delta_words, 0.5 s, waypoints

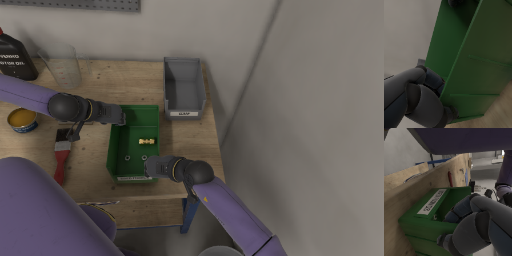R -31 669 330, -6 76 65, -100 0 -8, 0, tips 17 30 105, 26 43 106, 7 43 106. L -183 669 485, -5 86 51, -99 0 -10, 0, tips 17 -30 105, 26 -43 106, 7 -43 106. Camera 1669, 9 81 58, 99 -11 0

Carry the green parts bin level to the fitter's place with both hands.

R left 1 tipaway 0 open 34t500479500i500520500m500523500 L down 1 near 1 tipaway 0 open 33t501520500i500480500m500476500
